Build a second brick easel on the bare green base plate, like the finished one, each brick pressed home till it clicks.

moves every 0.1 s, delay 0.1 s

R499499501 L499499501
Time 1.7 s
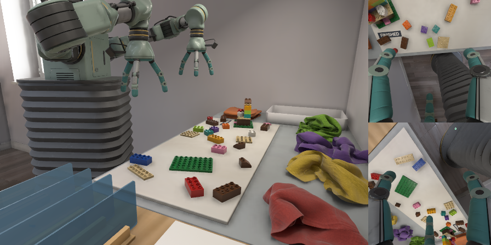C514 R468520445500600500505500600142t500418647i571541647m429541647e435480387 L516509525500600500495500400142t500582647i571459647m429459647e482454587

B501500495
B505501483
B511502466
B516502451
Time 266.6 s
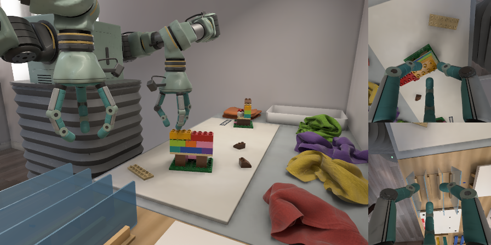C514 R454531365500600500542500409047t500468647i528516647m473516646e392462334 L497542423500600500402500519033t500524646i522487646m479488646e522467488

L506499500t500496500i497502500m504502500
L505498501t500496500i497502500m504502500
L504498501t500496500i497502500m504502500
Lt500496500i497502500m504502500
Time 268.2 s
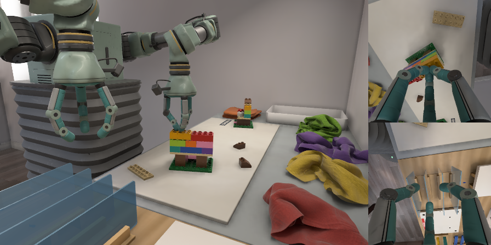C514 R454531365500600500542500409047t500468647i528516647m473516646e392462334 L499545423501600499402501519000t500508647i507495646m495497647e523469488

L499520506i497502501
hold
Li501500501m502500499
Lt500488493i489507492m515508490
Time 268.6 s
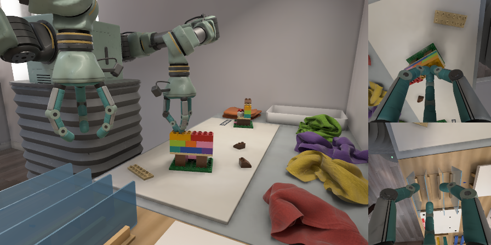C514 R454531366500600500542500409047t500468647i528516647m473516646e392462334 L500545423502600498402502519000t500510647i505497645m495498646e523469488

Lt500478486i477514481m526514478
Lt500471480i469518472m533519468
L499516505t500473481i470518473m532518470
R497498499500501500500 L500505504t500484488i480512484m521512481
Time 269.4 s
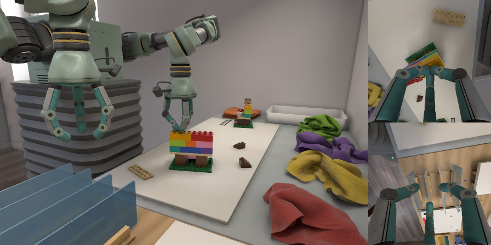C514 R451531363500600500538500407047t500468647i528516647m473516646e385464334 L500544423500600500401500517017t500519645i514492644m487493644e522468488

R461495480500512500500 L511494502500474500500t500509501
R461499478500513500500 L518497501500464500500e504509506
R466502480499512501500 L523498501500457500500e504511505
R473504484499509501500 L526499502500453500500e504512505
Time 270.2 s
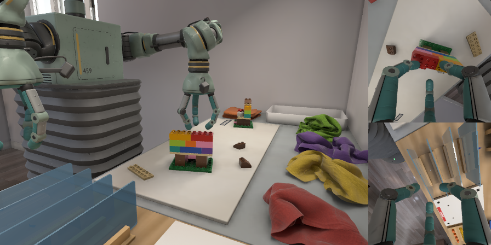C514 R430531350500600500515500401047t500468647i528516647m473516646e361476336 L515542423499600500430500429047t500532647i527484647m473484647e525473492

L526499502500450499500
L526499502500450500500
L526499502500450500500
L525499502500450500500
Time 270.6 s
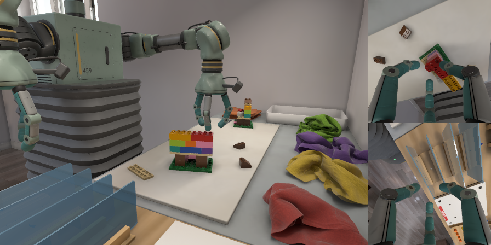C514 R429531350500600500514500401047t500468647i528516647m473516646e360476336 L524542423500600501485500401047t500532647i527484647m473484647e525475493

L525501502500450499500
L525505502500450499500
L525511501500451499500
L524520502500453499500
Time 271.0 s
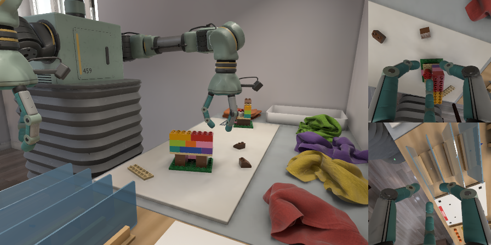C514 R429531350500600500514500401047t500468647i528516647m473516646e360476336 L534544423500600500546501411047t500532647i527484647m473484647e525479493

L523528502500455500500
L522531502499457500500e498531493
L521531501499458499500e496532493
L519528502500462499500
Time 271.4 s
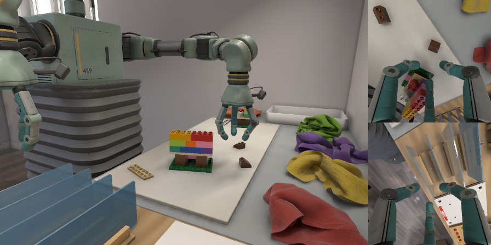C514 R429531350500600500514500401047t500468647i528516647m473516646e360476336 L541552424499600500583501445047t500532647i527484647m473484647e525486492

L517524502500466499500
R499499501 L514519502500473500500
L511515501500478499500
L506510501500485500500
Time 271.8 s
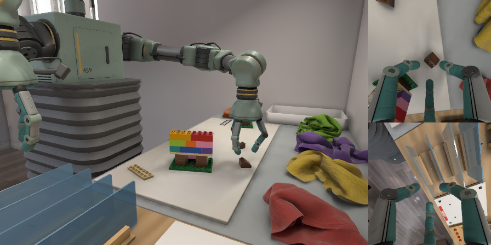C514 R429532350500600500514500401047t500468647i528516647m473516646e360475336 L549563424499600500599501489047t500532647i527484647m473484647e523495489

L504506501500490500500
hold
hold
hold
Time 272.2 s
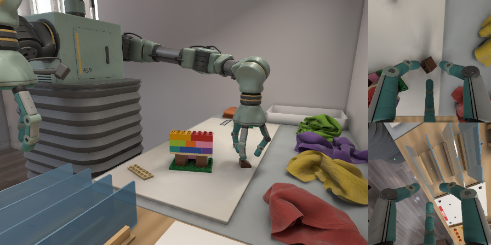C514 R429532350500600500514500401047t500468647i528516647m473516646e360475336 L550565424499600501600501501047t500532647i527484647m473484647e523497488

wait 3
L499502502499500499500
L499505502
L498510502
L498511502
L498511501
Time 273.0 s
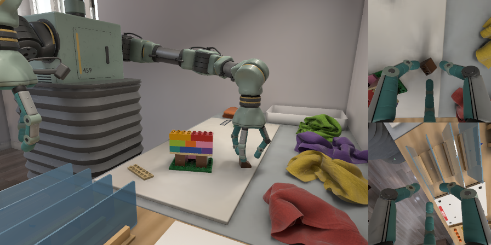C514 R429531350500600500514500401047t500468647i528516647m473516646e360475336 L550568424500600500600500501047t500532647i527484647m473484647e523499489

L499509501
hold
hold
hold
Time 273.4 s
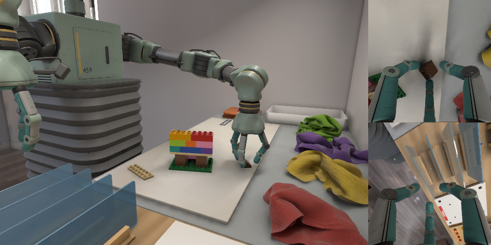C514 R429531350500600500514500401047t500468647i528516647m473516646e360475336 L550571424500600500600500501047t500532647i527484647m473484647e522500488

Lt500496500i496502500m503502500
Lt500489500i495503500m509505500
Lt500493500
Lt500495500i495503500m504503500
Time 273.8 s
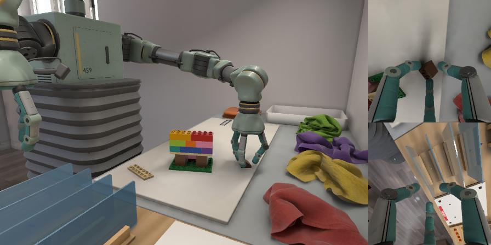C514 R429531350500600500514500401047t500468647i528516647m473516646e360475336 L550571424500600500600500501035t500524647i524486647m478487647e522500488

Li497501499
L499499502t500495498i492504497m507503497
Lt500491496i487507494m513507494
Lt500488495i483509492m517509492
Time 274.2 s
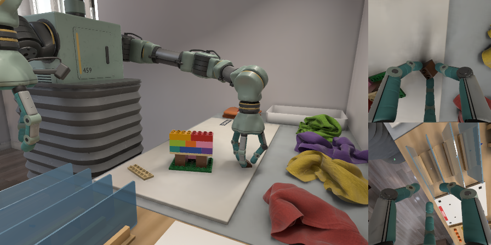C514 R429531350500600500514500401047t500468647i528516647m473516646e360475336 L550571424500600500600500501029t500519645i522489646m479490646e522500488

Lt500492496m516507492
Lt500496498
L499498501m516504493
L499494500i483505493
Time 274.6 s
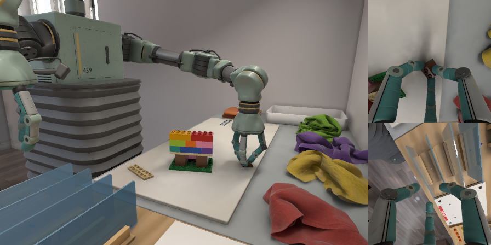C514 R429531350500600500514500401047t500468647i528516647m473516646e360475336 L550571424500600500600500501024t500514643i522491646m480493645e522500488

L497489498500501500500
L493483490499503499500m517503493
L486479480499506499500
L478476467499509499500t500498499i483504493
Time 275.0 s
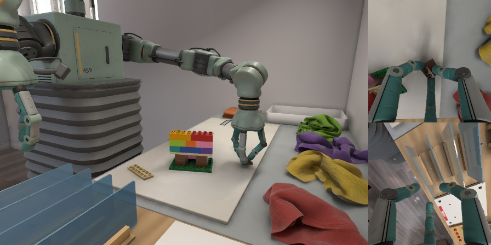C514 R430531350500600500514500401047t500468647i528516647m473516646e360475336 L548567420501600499600499498024t500514643i522491646m480493645e522498486

L471473458500511500500
L465472456500513500500i482504493
L462471458499514499500
L461477465499514499500
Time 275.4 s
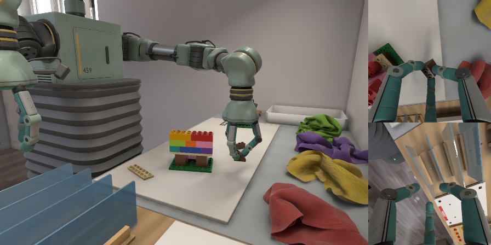C514 R429532350500600500514500401047t500468647i528516647m473516646e360475336 L537557404501600499598499482024t500514643i522491646m480493645e517491473

L460485470499514499500i482503492
L455497475499516499500m518502492
L448506478499517499500
L441512486499519499500
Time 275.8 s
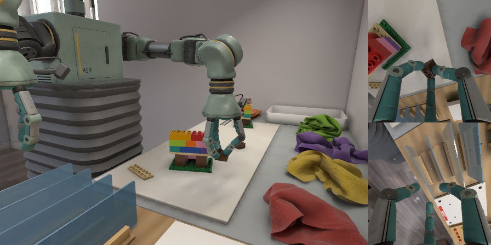C514 R429531350500600500514500401047t500468647i528516647m473516646e360475336 L521555394502600498593497464024t500514643i522491646m480492645e512490466

L438513494499519499500
L437512506499519499500e498513498
L438512515499518499500t500499500i481503492e500514501
L441512523500517499500e502513505
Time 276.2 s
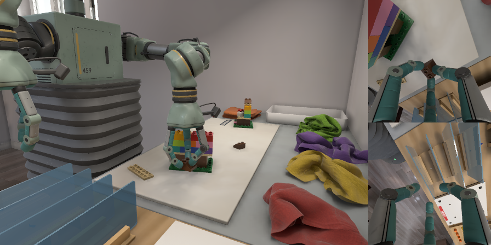C514 R429532350500600500514500401047t500468647i528516647m473516646e361476336 L498560394503600496582495443024t500514643i522491646m480492645e511494465

L445510528500516499500e502511505
L451509530500514499500
L457507529500511500500m518501493
L467507525500508500500i482502493
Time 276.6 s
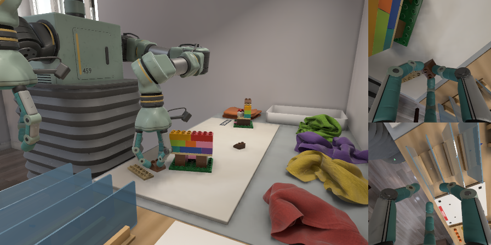C514 R429531350500600500514500401047t500468647i528516647m473516646e361476336 L482563402504600495571493430024t500514643i522491646m480492645e512496467

L475506520500506500500
L484507514500505500500
L490506509t500500501
hold
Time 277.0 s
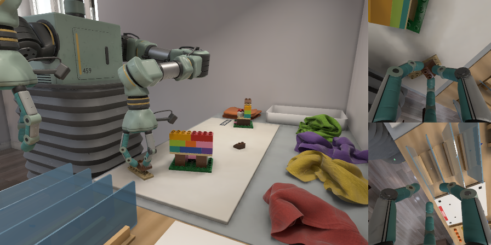C514 R429531350500600500514500401047t500468647i528516647m473516646e361476336 L473566408504600495565493424024t500514643i522490646m480492646e512499468

hold
Lt500501500i483502493m517500493
Lt500503500i485501494m515500494
Lt500504501i486500495m514499495
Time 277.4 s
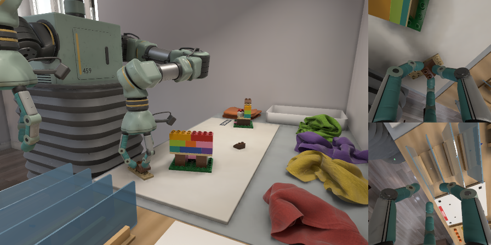C514 R429531350500600500514500401047t500468647i528516647m473516646e361476336 L473567409504600495565493424025t500515644i522490646m480491646e512499468

Lt500502501i485501494m515500494
Lt500495498i485506494m515506494
Li484507493m515506493
Lt500495497
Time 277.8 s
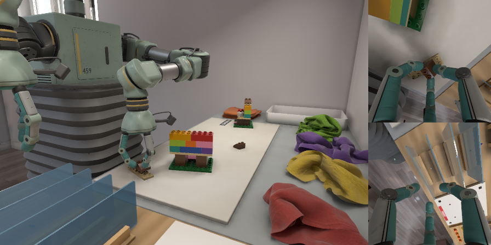C514 R429531350500600500514500401047t500468647i528516647m473516646e361476336 L473567409504600495565494424024t500514643i522491646m480493646e512499468

L499499502m516504493
Lt500498499
Li483504493
Lm517503493
hold
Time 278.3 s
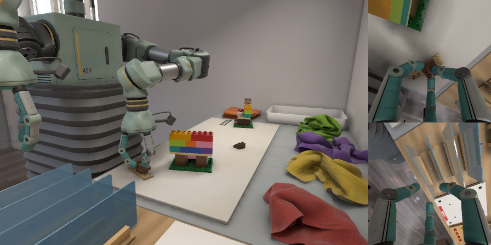C514 R429531350500600500514500401047t500468647i528516647m473516646e361476336 L472567409504600495565493424023t500514643i522492646m480493645e512500468

L499501501500501498500
L498502501499503497500
L498502501i482503493
L499501501
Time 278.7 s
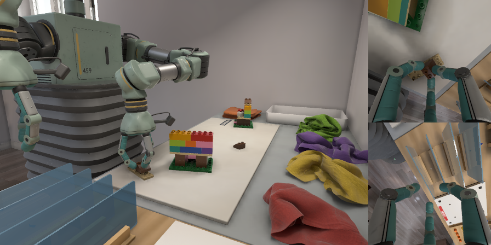C514 R429531350500600500514500401047t500468647i528516647m473516646e361476336 L472568409506600494563491423023t500514643i522491646m480493645e511499467

hold
L499500502m518502493
L499501502
L499503502
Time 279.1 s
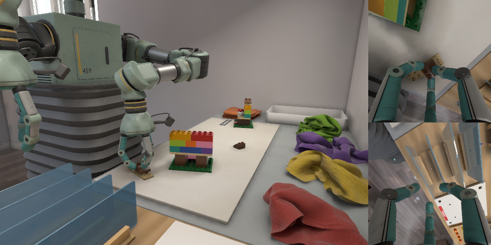C514 R429531350500600500514500401047t500468647i528516647m473516646e361476336 L472568409506600494563491423023t500514643i522491646m480492645e511500467

L500504501t500499500i482503492m518502492
L500505501
L500507502
L499510502i482503493
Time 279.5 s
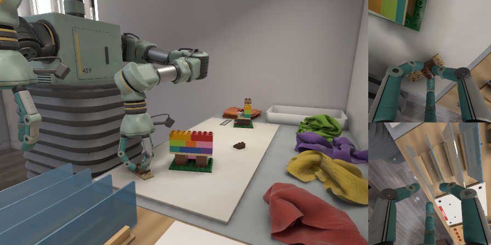C514 R429531350500600500514500401047t500468647i528516647m473516646e361475336 L472569409507600493563491423023t500513642i522490645m480492645e511500467

L499512503t500500501
L499514503t500498500i484506494m515506494
hold
hold
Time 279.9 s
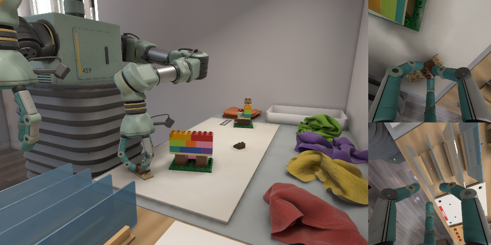C514 R429531350500600500514500401047t500468647i528516647m473516646e361475336 L472569409507599492563489423023t500513642i522491645m480492645e511501468

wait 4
L499506503
L500499502
L500497501
L500496501
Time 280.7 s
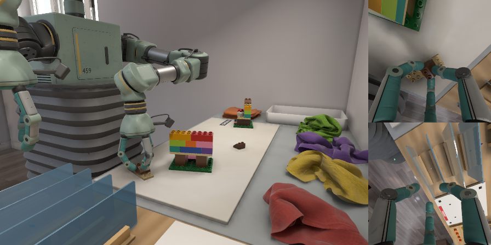C514 R429532350500600500514500401047t500468647i528516647m473516646e361476336 L472569409507600493563491423023t500514643i522491645m480492645e511500467

L499496501m516504493
L499495502
Li485504494m515503494
Lt500498499i486504494
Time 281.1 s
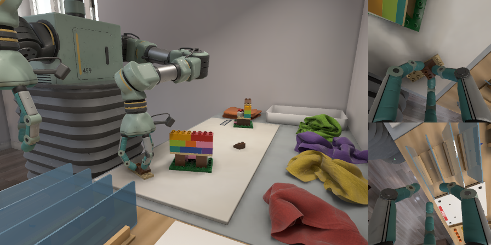C514 R429531350500600500514500401047t500468647i528516647m473516646e361476336 L472568409506600494563491423023t500513643i522492646m479493645e511499467

Lm514502494
Lt500499499
Li486503495
hold
Lt500497499i485504494m516503494
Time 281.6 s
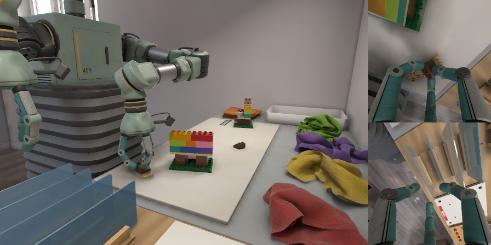C514 R429531350500600500514500401047t500468647i528516647m473516646e361476336 L472568409506600494563491423023t500514643i522492646m480493645e512499467

Li484504493
hold
Lm516503493
hold
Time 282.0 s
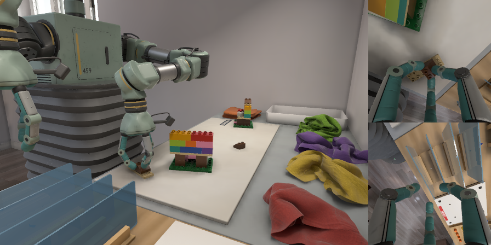C514 R429531350500600500514500401047t500468647i528516647m473516646e361476336 L472568409506600494563491423023t500513643i522492645m480493645e512499467

Li485504494m516503494
Lt500498499m515503494
Lm515502494
L499498501498500499500i485503494
L498497501497500498500
hold
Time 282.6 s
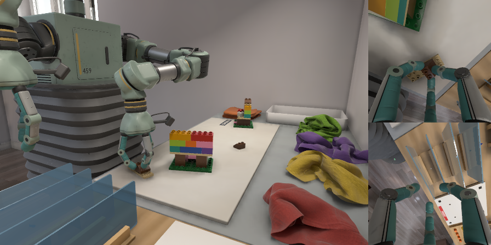C514 R429531350500600500514500401047t500468647i528516647m473516646e361476336 L472568409507599492563489423023t500513643i522492646m480493645e512499468

L499498502
L500500502
hold
L500501501
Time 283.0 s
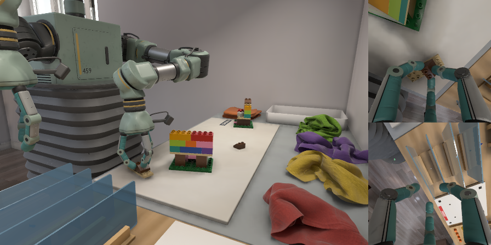C514 R429531350500600500514500401047t500468647i528516647m473516646e361476336 L472568409508599491563488423023t500513643i522492646m480493645e512499468

L500502501
L499504501
L499505502
L499505502
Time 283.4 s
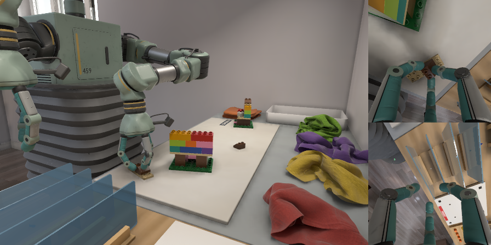C514 R429531350500600500514500401047t500468647i528516647m473516646e361476336 L472569409508599491563488423023t500513643i522491646m480492645e512500468

L499507502
L499509503i484503494m516503494
L499510503t500497499m516503493
L499508503
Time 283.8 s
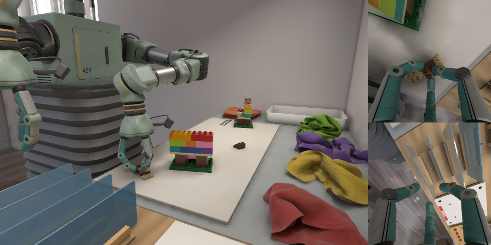C514 R429531350500600500514500401047t500468647i528516647m473516646e361476336 L472570409508599490563487423023t500513642i522491645m480493645e511501468

L499508503
Lt500498499i484505493m515504493
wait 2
L500503502
L500498502
L500492502
L502486502500499500500m515504494
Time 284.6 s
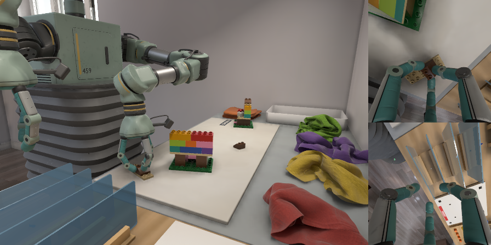C514 R429532350500600500514500401047t500468647i528516647m473516646e361476336 L472570409508599491563488423023t500514642i522492645m480493644e512501468

L508474504500496500500i484504494
L515464506500492500500
L524453509500488500500
L530447510500484501500
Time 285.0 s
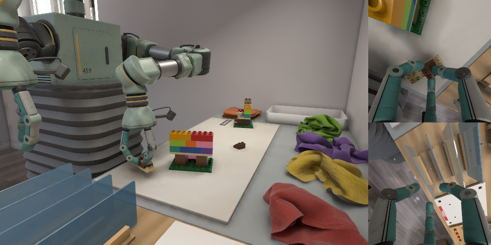C514 R429531350500600500514500401047t500468647i528516647m473516646e361476336 L476561410509599492567488427023t500514642i522492645m480493645e515493470

L534445512500482501500
L535449513501481500500t500497499
L538462514501480500500
L541475514500478500500
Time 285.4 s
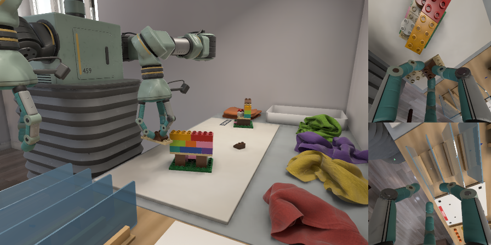C514 R430531350500600500514500401047t500468647i528516647m473516646e361476336 L486544413509599493580489441023t500514642i522492645m480493645e519483477

L544488514500477500500
L542495515500478499500
L537500513500481499500m516503494
L529502511500485499500
